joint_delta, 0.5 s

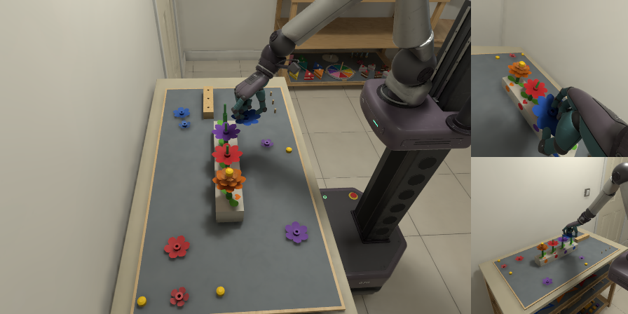R joints -12 29 -24 112 -96 -39 83, 541 46 197, -1 19 -98, 91 41 7, 26, tips 16 18 107, 16 75 108, 6 44 67, -10 41 59, -22 41 53. Torso joints 728. Base. Camera 646 812 819, -6 -69 -72, -100 6 2

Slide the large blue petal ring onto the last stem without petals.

R588607464308429394584485t500503499i500497499m500500500r500500501l500500501 B500500500
